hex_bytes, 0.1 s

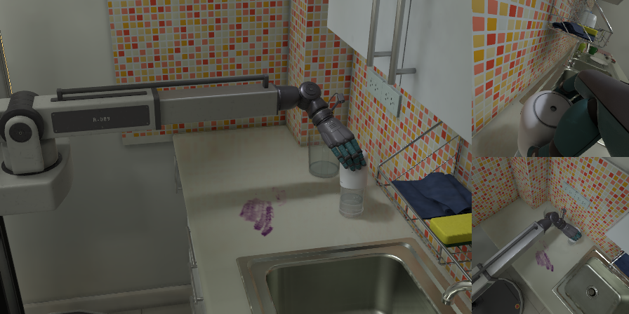R 335 782 1485, 43 90 -9, 26 -21 -94, 75, tips 15 5 123, 21 97 121, 4 93 123, -12 91 119, -28 91 104. Camera 956, 0 46 89, 100 1 0

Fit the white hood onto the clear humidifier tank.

80180E8188547F88235A5800800800800800800800800800800800800800800800
